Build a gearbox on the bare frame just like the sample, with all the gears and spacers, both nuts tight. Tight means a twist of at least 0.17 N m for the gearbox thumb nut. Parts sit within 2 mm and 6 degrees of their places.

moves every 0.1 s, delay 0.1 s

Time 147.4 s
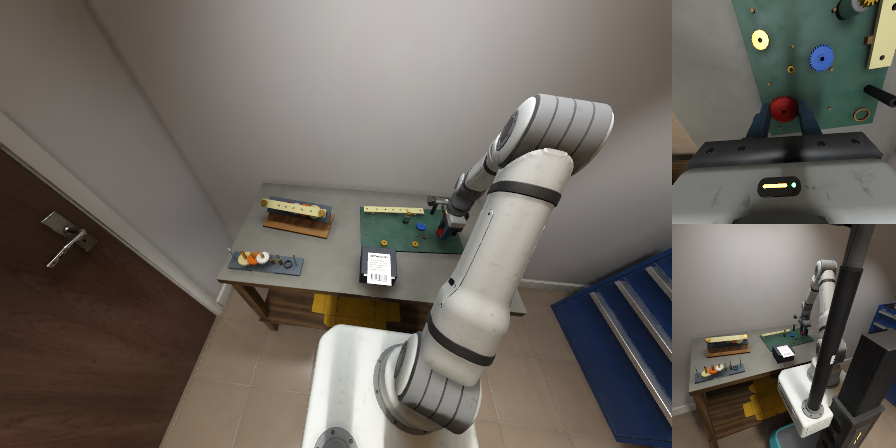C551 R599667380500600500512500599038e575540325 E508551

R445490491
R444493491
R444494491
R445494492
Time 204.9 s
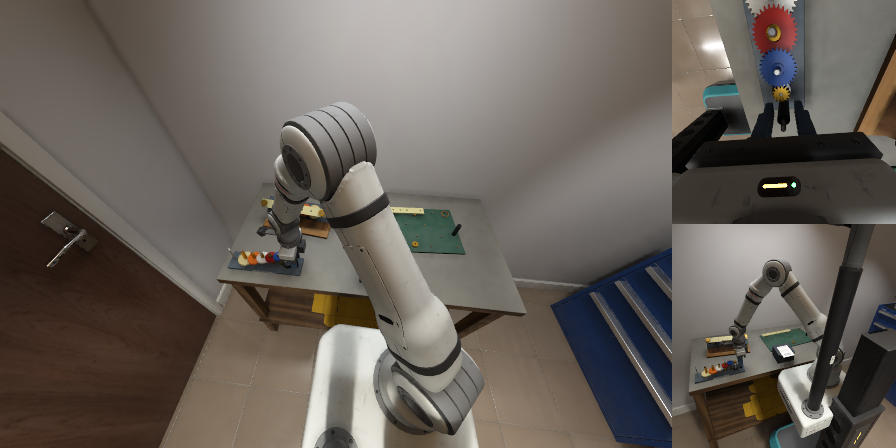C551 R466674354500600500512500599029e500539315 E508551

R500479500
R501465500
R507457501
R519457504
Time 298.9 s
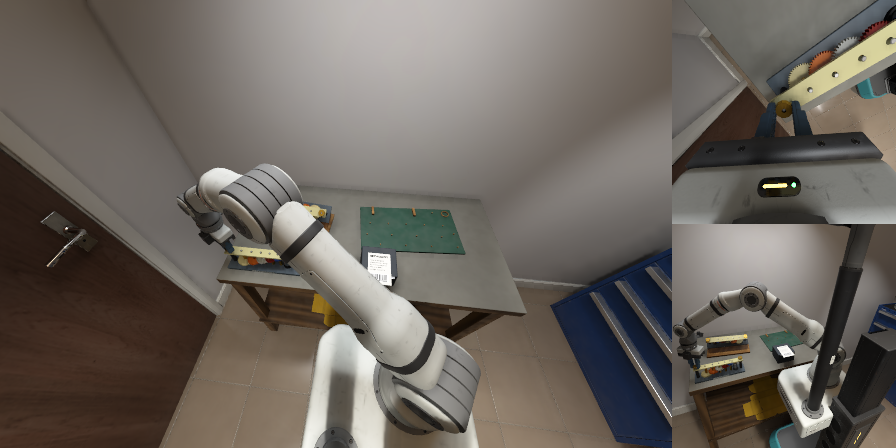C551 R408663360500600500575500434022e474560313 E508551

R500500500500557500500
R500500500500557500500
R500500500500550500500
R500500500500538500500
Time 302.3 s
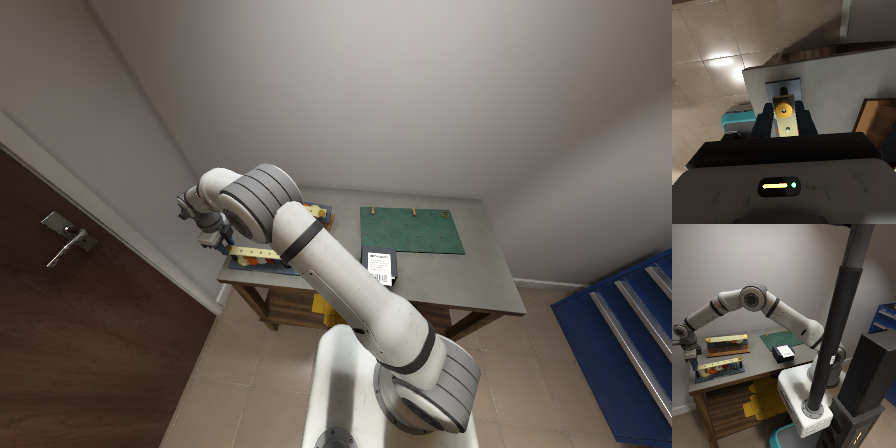C551 R408663360500600500506500600031e475560313 E508551

R500500500500445500500
R500500500500445500500
R500500500500446500500
R500500500500446500500
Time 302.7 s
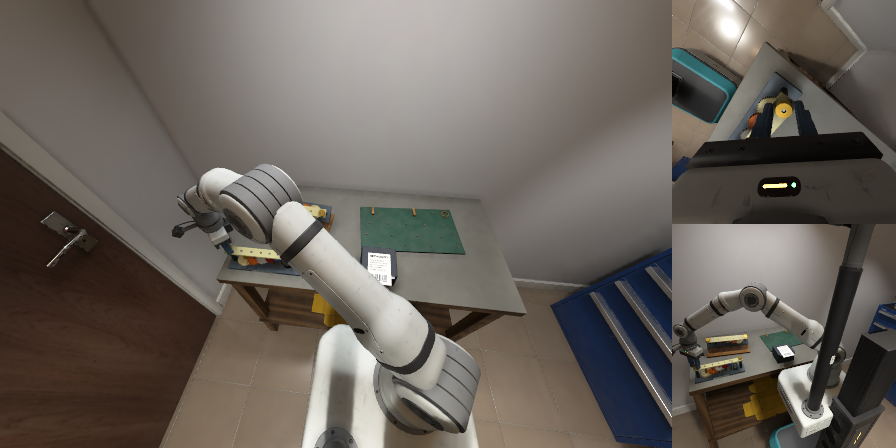C551 R408663360500600500433500575031e474560313 E508551

R500500500500446500500
R500499500500445500500
R500499500500445500500
R500499500500452500500
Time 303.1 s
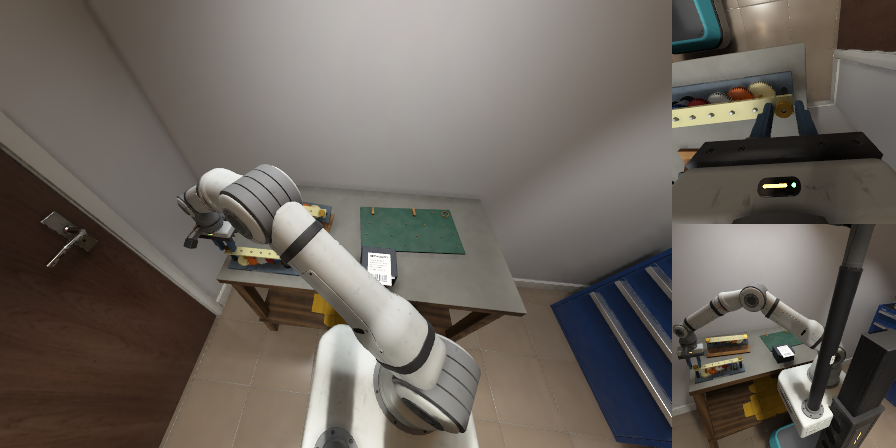C551 R408663360500600500400500505031e474560313 E508551

R500500500500464500500
R500500499500478500500
R500500499500490500500
hold
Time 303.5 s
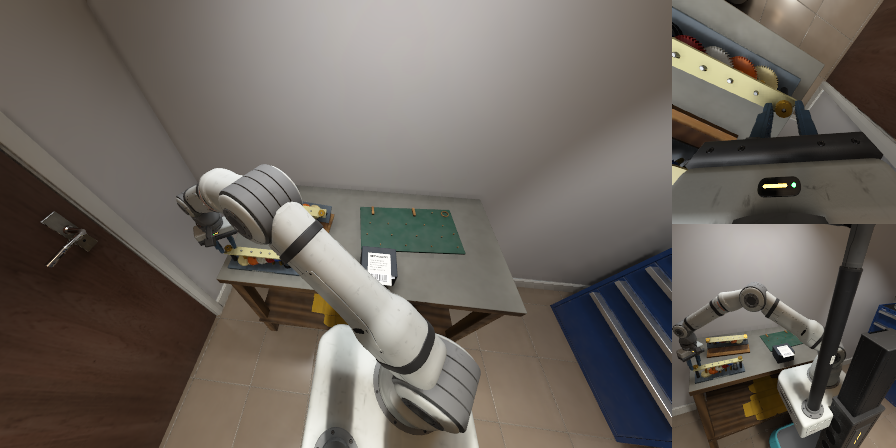C551 R408663360500600500412500453031e474560313 E508551

hold
R501500500500500500469
hold
hold
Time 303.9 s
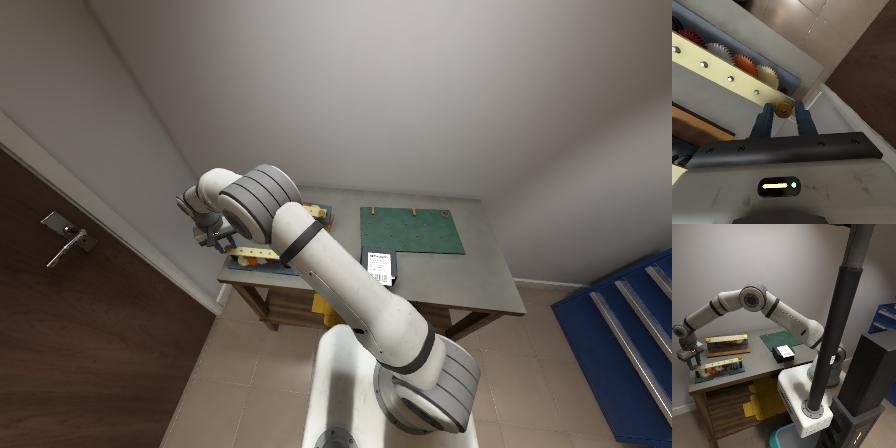C551 R408663360500600500413500450028e474560313 E508551

hold
R500500501500502500500
R500500501500511500500
R500500501500522500500
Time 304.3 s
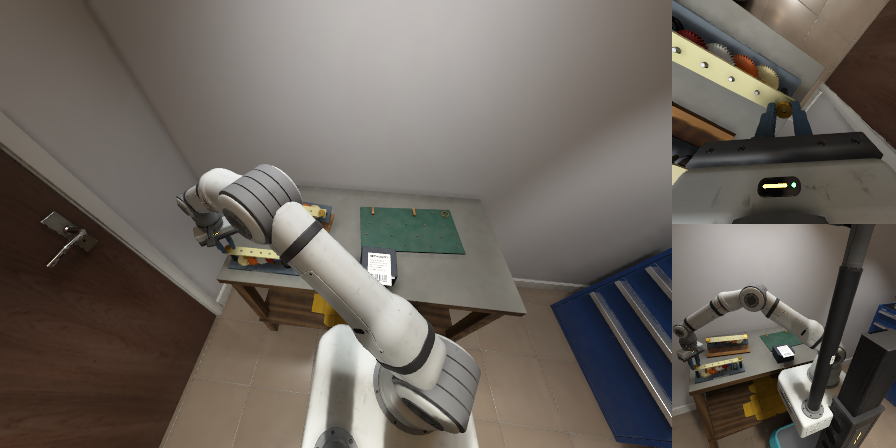C551 R408663360500600500413500451022e474560313 E508551

R500500501500537500500
R500500501500549500500
R500500501500555500500
R500500501500557500500
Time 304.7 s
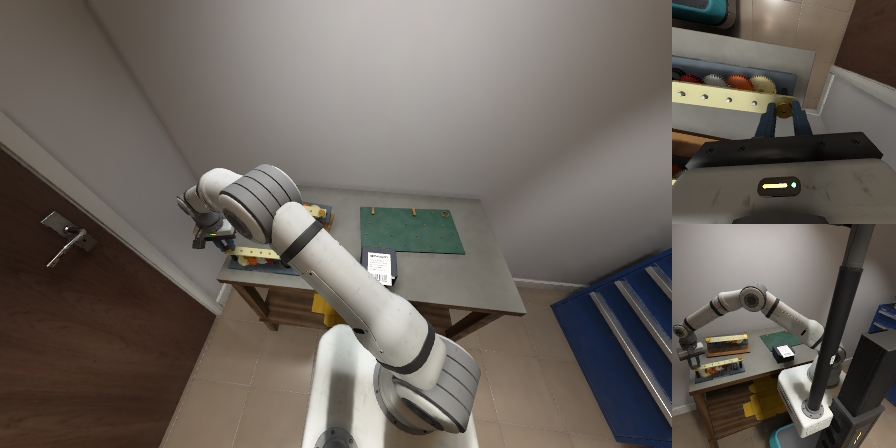C551 R408663360500600500400500498022e474560313 E508551

R500500501500557500500
R501500501501557500500
R501500501501557500500
R501500501500557500500
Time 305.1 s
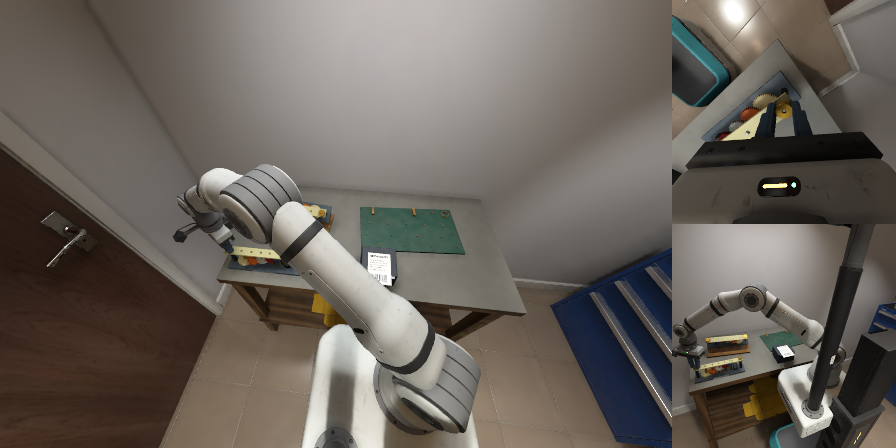C551 R408663360500600500430500571022e474560313 E508551

R501500500500556500500
R501500500500556500500
R501500500500557499500
R501500500500557499500
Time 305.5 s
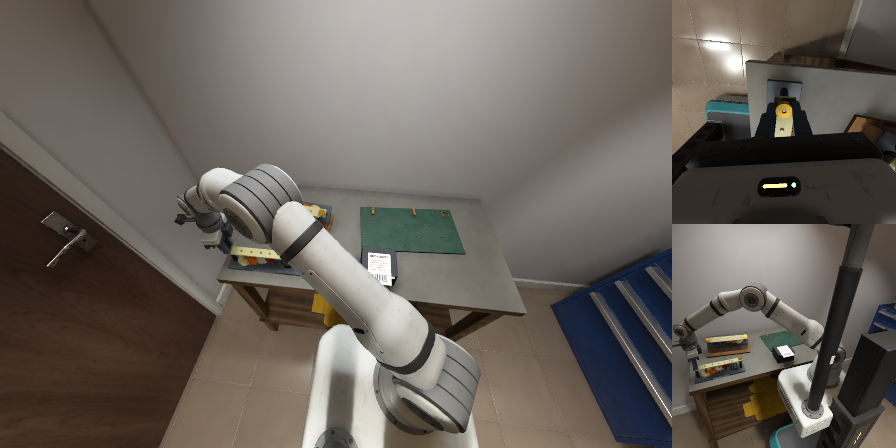C551 R408663360500600500504500600022e475560313 E508551

R501500500500556500500
R501500500500556500500
R501500500500556500500
R501500500500556500500
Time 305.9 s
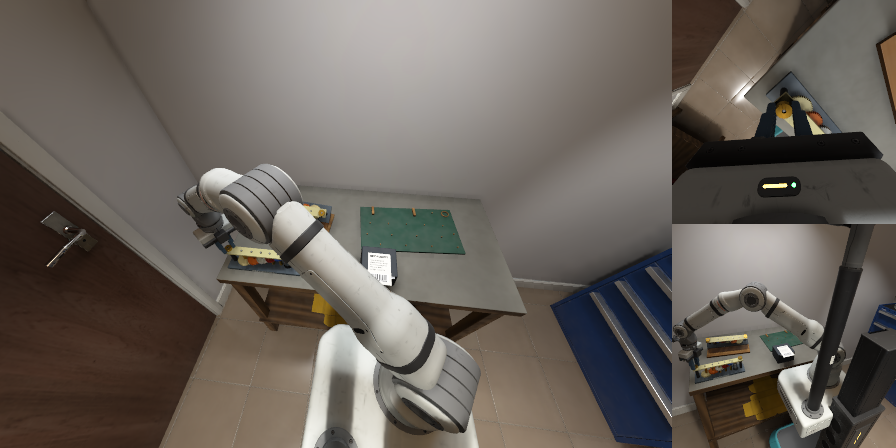C551 R408663360500600500576500565022e475560313 E508551

R501500499500557500500
R501500499500557500500
R500500499500556500500
R500500499500556500500
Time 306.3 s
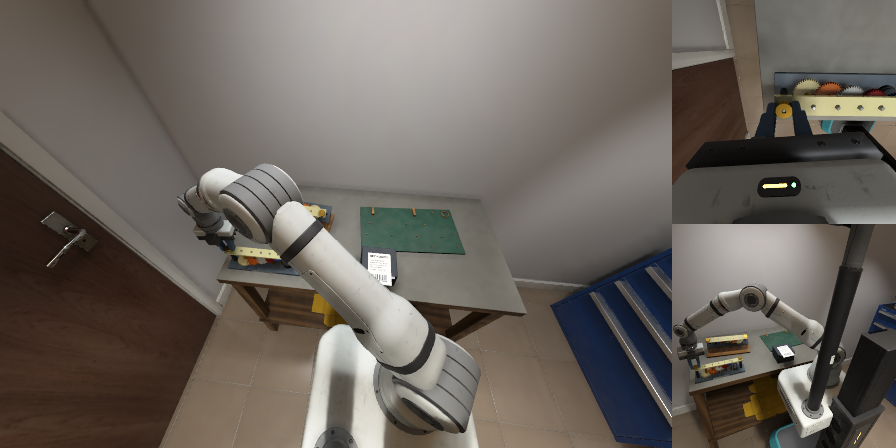C551 R408664360500600500599500489022e475560313 E508551

R500500499500556500500
R500500499500556500500
R500500500500556500500
R500500500500557500500
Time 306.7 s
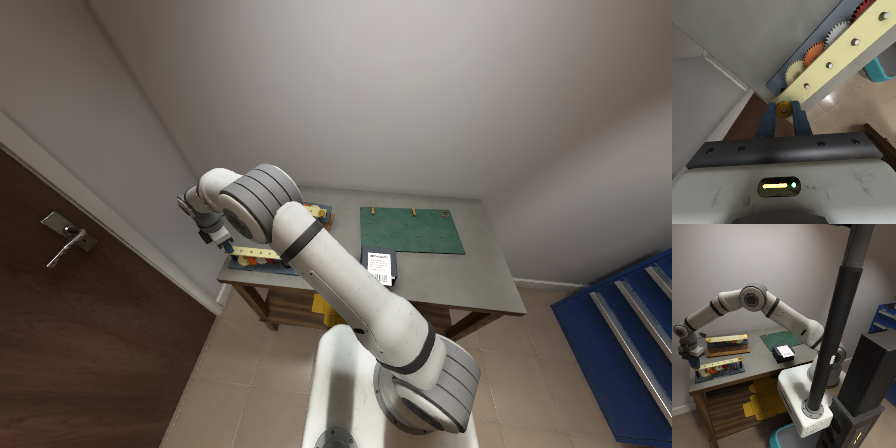C551 R409664360500600501560500420022e474560313 E508551

R500500500500557500500
R500500500500554500500
R500500500500544500500
R500500500500531500500
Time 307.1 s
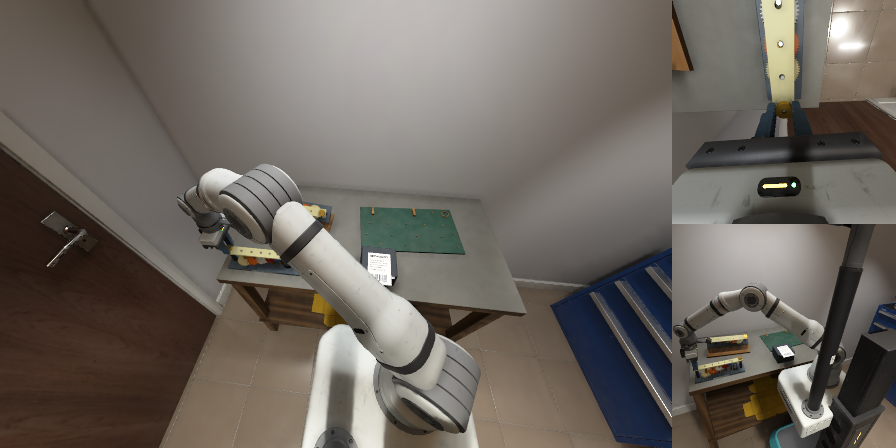C551 R409664360500600500484500401022e474560313 E508551

R500500500500516500500
hold
R500500500500501500500
hold
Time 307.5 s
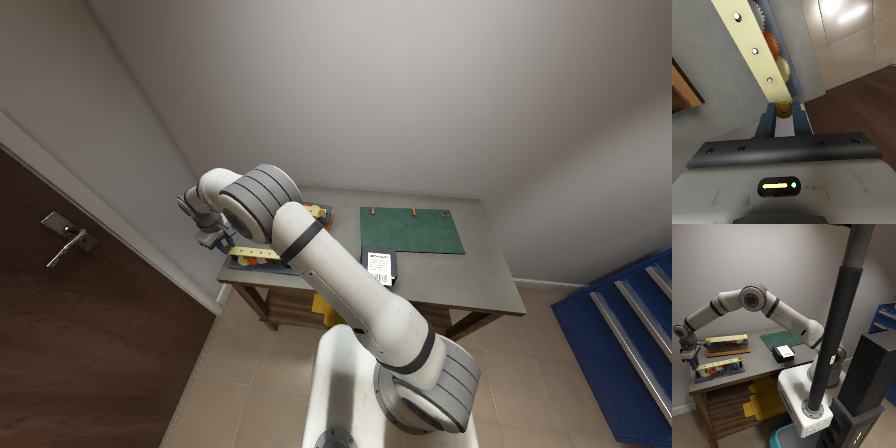C551 R409664360500600500457500410022e474560313 E508551

hold
R500500500500500500510
R500500500500500500509
hold
hold
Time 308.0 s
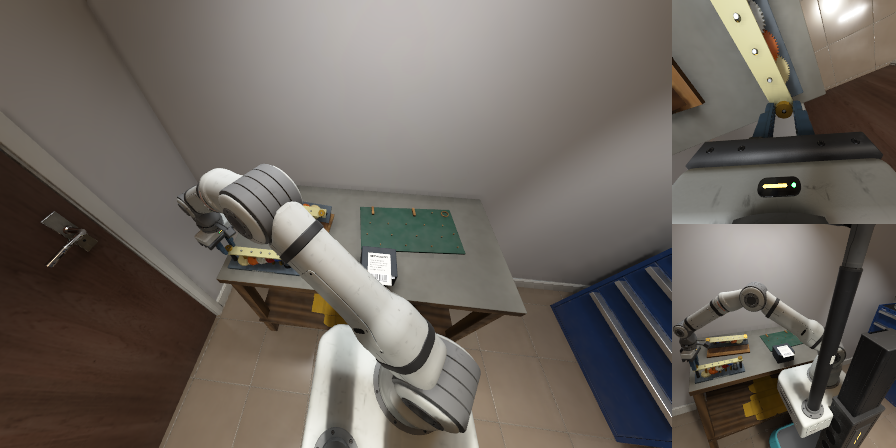C551 R409664360500600500456500410030e474560313 E508551

R500500500500498500500
R500500500500490500500
R500500500500479500500
R500500500500464500500
